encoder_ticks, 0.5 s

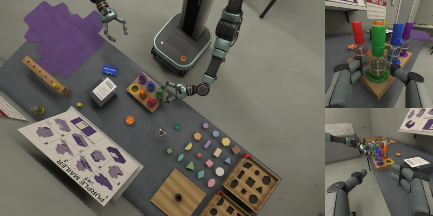R joints 9 10 88 81 -73 13, 547 -87 179, 33 90 -28, 94 -34 -1, 54, tips 0 -36 145, 12 35 146, -12 35 147. L joints 24 19 41 104 -62 -20, 633 258 63, 62 -73 -27, -77 -64 -2, 31, tips 0 22 144, 12 -26 147, -12 -26 147. Torso joints 843. Base. Camera 860 446 1303, -13 -10 -99, -63 78 0
2154,2159,3045,2966,1214,2193,54,0,-36,145,12,35,146,-12,35,147,2317,2268,2511,3226,1345,1824,31,0,22,144,12,-26,147,-12,-26,147,843,0,0,2048

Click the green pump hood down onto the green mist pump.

2154,2158,3045,2965,1214,2194,54,0,-36,145,12,35,146,-12,35,147,2315,2268,2512,3226,1346,1824,48,0,34,145,12,-32,146,-12,-32,147,843,0,0,2048
